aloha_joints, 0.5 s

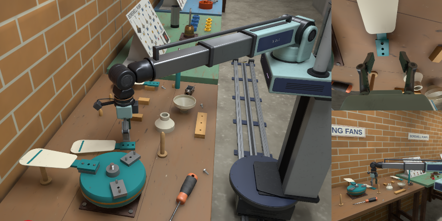R joints -42 89 192 219 0 -91 -150, 697 575 931, -2 -2 -100, 21 -98 2, 62. Torso joints 683. Base. Camera 436 1435 1601, 11 -83 -54, -99 -15 2
[-0.728, 1.554, 0.192, 0.219, -0.004, -1.581, -2.623, 0.65, 0.683, 0.000, 0.000, 0.000]

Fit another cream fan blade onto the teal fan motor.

[-0.739, 1.524, 0.197, 0.224, -0.015, -1.546, -2.612, 0.65, 0.683, 0.000, 0.000, 0.000]
